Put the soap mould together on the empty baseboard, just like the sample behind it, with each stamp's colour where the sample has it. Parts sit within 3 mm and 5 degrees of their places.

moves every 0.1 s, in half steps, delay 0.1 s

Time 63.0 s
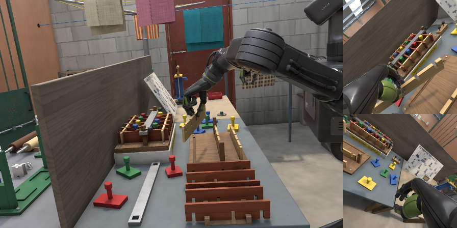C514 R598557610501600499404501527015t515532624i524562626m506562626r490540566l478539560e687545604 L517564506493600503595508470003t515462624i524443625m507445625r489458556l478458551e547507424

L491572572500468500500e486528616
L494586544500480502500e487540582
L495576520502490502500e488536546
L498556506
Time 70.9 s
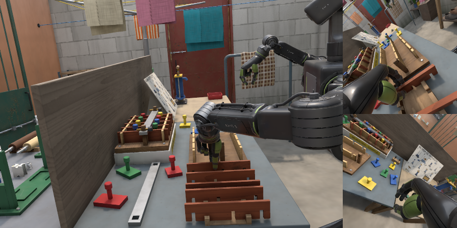C514 R598556609501600499404501527015t515532624i524562626m506562626r490540566l478539560e687545604 L527596461500600506491506401014t515468624i523438626m506438625r490460566l479461560e563541373

Lt500498500i500503500m500502500
Lt500495500i500506500m500505500
hold
Lt500496500i500506500m500505500
Lt500499500i500506500m500505500
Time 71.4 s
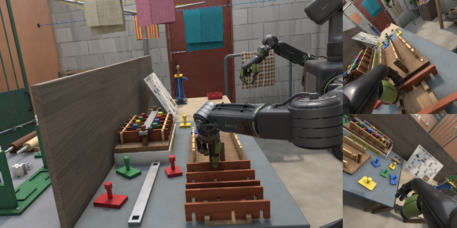C514 R598556609501600499404501527015t515532624i524562626m506562626r490540566l478539560e687545604 L527596461500600506491506401006t515464624i523443626m506443625r490460566l479461560e563541373

Lt500501500i500501499m500505500
L500500500t500495498i499503498m500501499
Lt501489497i499503498m500501499r500500498l500499498
Lt501485495i499505498m499502497r500500497l501500497
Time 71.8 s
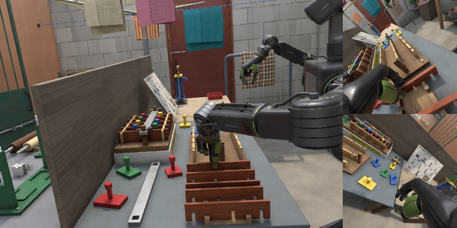C514 R598556609501600499404501527015t515532624i524562626m506562626r490540566l478539560e687545604 L527596461500600506491506401005t515465625i523445625m507445625r490460566l479461560e563541373

Lt501487496m499504497
Li499507498m499505497r500500497l501499497
L500482500r500500497l501500497
L500458500m500505498
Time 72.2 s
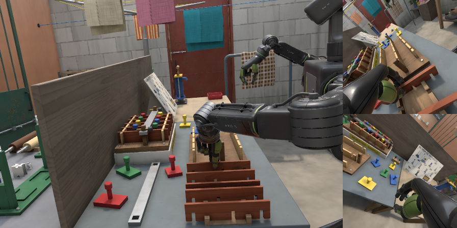C514 R598556609501600499404501527015t515532624i524562626m506562626r490540566l478539560e687545604 L527596461500600506491506401003t515463624i524445626m506444625r490460562l479460556e563541373

L498430500r500500497l500500498e504474498
L498408500e502468502
L501400518r500499497l500500498e489466516
L504404546e475458533
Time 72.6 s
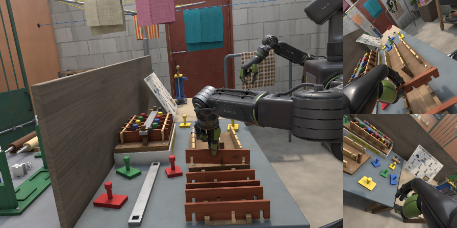C514 R598556609501600499404501527015t515532624i524562626m506562626r490540566l478539560e687545604 L527580462500600506491506401003t515463624i524445626m506444625r490460559l479460554e562535374

L507434578r500499498l500499498
L510472604
L510494618
L512498621r500499499l500499499e449470592
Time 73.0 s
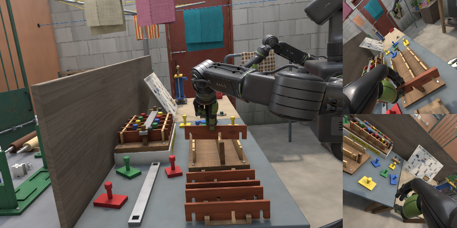C514 R598556609501600499404501527015t515532624i524562626m506562626r490540566l478539560e687545604 L529568480500600505491505401003t515463624i524446626m506444625r490459557l478459551e552528388

L514500619e456468596
L514500619e462474601
L512500619t502489497r499498499e468480605
L512500619e476484609
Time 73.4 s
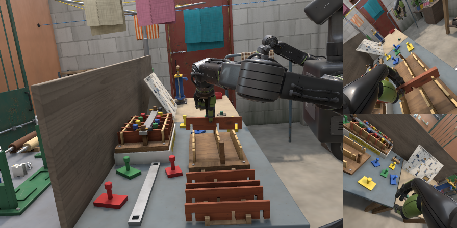C514 R598557609501600499404501527015t515532624i524562626m506562626r490540566l478539560e687545604 L532568510501600505491505401003t515463624i524446626m506444625r490458556l478459551e543522411

L510510608e484490603
L510520598e489502596
L508532568
L503538532
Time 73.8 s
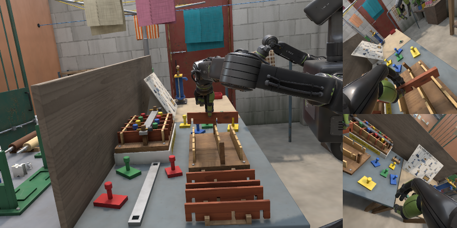C514 R598557610501600499404501527015t515532624i524562626m506562626r490540566l478539560e687545604 L535571530501600505491505401003t515463624i524446626m506444625r489457556l478459551e541522430

L500530506
L500512498
hold
hold
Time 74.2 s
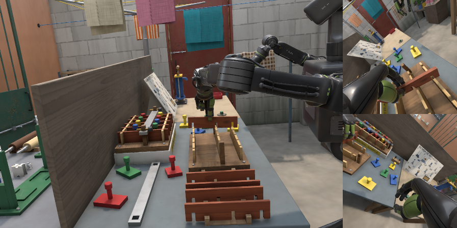C514 R598556609501600499404501527015t515532624i524562626m506562626r490540566l478539560e687545604 L535577532501600506491506401003t515463624i524446626m506444625r489457556l478459551e540524431

L500508500500494496500
L498518500498488492500
L500522498
L500518496500498498500
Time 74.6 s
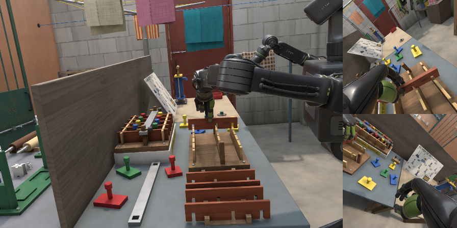C514 R598557609501600499404501527015t515532624i524562626m506562626r490540566l478539560e687545604 L534579533504600505497505400003t515463624i524446626m506444625r489457556l478459551e540525432

L500520496
L500524498
L500522498
L500516498t503488496i498507497
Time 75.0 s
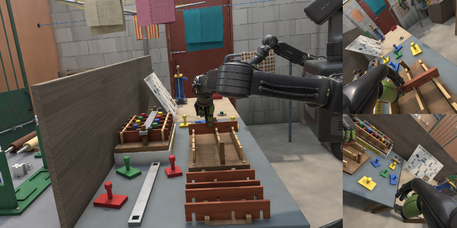C514 R598557609501600499404501527015t515532624i524562626m506562626r490540566l478539560e687545604 L535585533504600505497505400003t515463624i524446626m506444625r489457556l478459551e539528432

L500510498
L500504498e502494500
L500502496
L502500496
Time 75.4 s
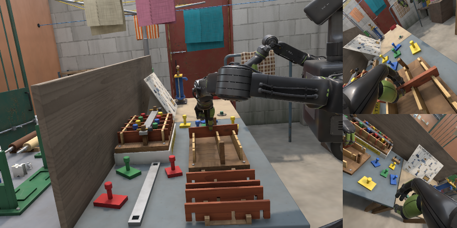C514 R598557609501600499404501527015t515532624i524562626m506562626r490540566l478539560e687545604 L534587533504600505497505400003t515463624i524445626m506444625r489457556l478459551e539528432

L502500500
L502500500
L500502500
L498502500
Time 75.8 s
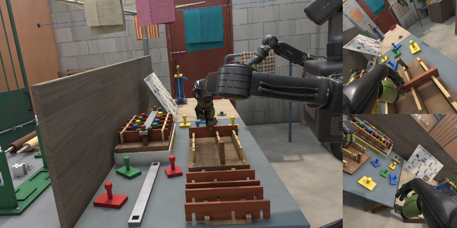C514 R598557609501600499404501527015t515532624i524562626m506562626r490540566l478539560e687545604 L535587533504600505497505400003t515463624i524446626m506444625r489457556l478459551e539528432

L498504498
L500506496
L502512496
L502514498
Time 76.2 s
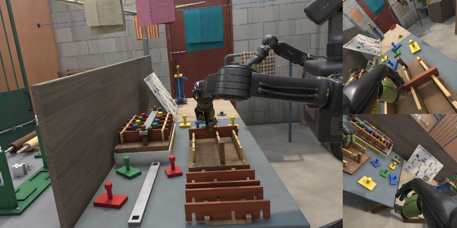C514 R598557609501600499404501527015t515532624i524562626m506562626r490540566l478539560e687545604 L534589533504600505497505400003t515463624i524445626m506444625r489457556l478459551e539529432

L500514498
L500510498
L500506498
L500504498
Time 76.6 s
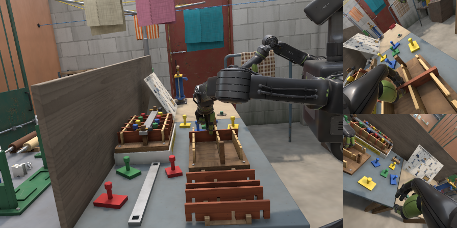C514 R598557609501600499404501527015t515532624i524562626m506562626r490540566l478539560e687545604 L534592533504600505497505400003t515463624i524445626m506444625r489457556l478459551e539531433

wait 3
Lt501494498i499503499m500503499
Lt500501500i500501500m500501500
Lt500502500i500498500m500498500
Lt500504500i500496500m500496500
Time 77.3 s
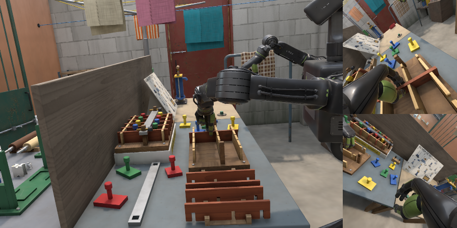C514 R598557609501600499404501527015t515532624i524562626m506562626r490540566l478539560e687545604 L534593533504600505497505400006t515465625i524445626m506444625r489457556l478459551e539531433

Lt500504500i500495500m500495500
Li500495500
Lt500501500i500496500r500501502l500501501
Lm500499500r500502506l501502505
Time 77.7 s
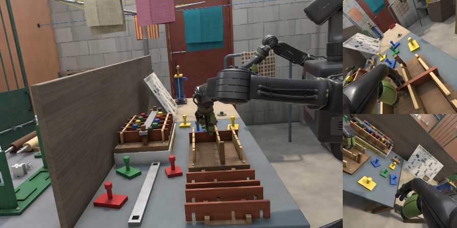C514 R598557609501600499404501527015t515532624i524562626m506562626r490540566l478539560e687545604 L534593533504600505497505400015t515469625i524439626m506439625r490457556l478459551e539531433

Li500499500r500502504l501501504
Lr500502507l501501506
hold
Lr500500505l500501504
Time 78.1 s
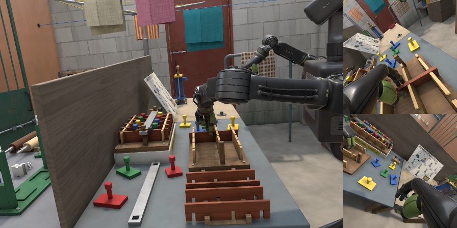C514 R598557609501600499404501527015t515532624i524562626m506562626r490540566l478539560e687545604 L534593533504600505497505400015t515469624i524438626m506438625r490460564l479461557e539531433

L500486498r500500502l500500502
L500464496
L499442484
L497424462e509462460
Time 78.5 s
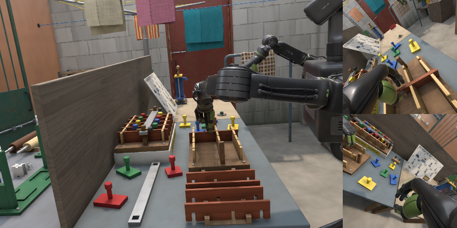C514 R598557610501600499404501527015t515532624i524562626m506562626r490540566l478539560e687545604 L534586532504600505497505400015t515469624i524438626m506438625r490460566l478461559e539528431

L497428430e512464434
L494448402e515480408
L490474386500502500500e520500397
L488488379e526512393
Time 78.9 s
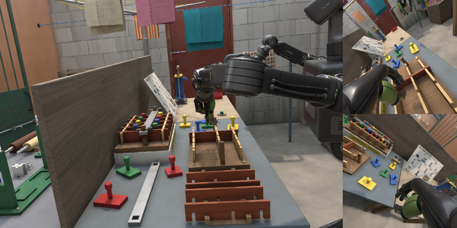C514 R598557609501600499404501527015t515532624i524562626m506562626r490540566l478539560e687545604 L532575512503600506496506400015t515469624i524438626m506438625r490460566l478461559e543524412

L490498380e532520395
L490500380500502500500e538524401
L490502380e545524406
L488502379498502500500e551526410
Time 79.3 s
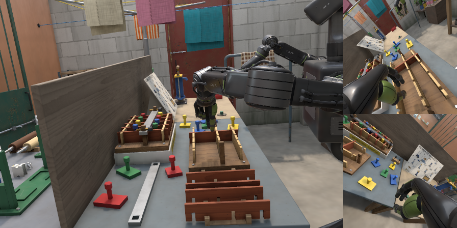C514 R598557609501600499404501527015t515532624i524562626m506562626r490540566l478539560e687546604 L530574486503600506495506400015t515469624i524438626m506438625r490460566l478461559e551528389

L488500378498502500500e555528418
L488500378e561528422
L490502378500502500500e562524432
L488502379e562524440
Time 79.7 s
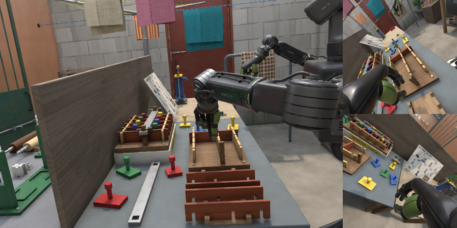C514 R598556609501600499404501527015t515532624i524562626m506562626r490540566l478539560e687545604 L528574460502600506494506400015t515469624i524438626m506438625r490460566l478461559e564534372

L488500379498502500500e560522450
L488502379498502500500e558518458
L486502377498502500500
L486500379498502500500
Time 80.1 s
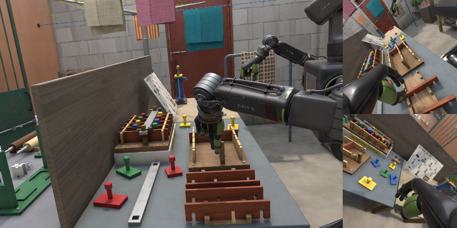C514 R599556609501600499404501527015t515532624i524562626m506562626r490540566l478539560e687545604 L525574434501600506493506400015t515469624i524438626m506438625r490460566l478461559e577539362

L488506381498502500500
L488514383
L488530395498502500500
L489550414
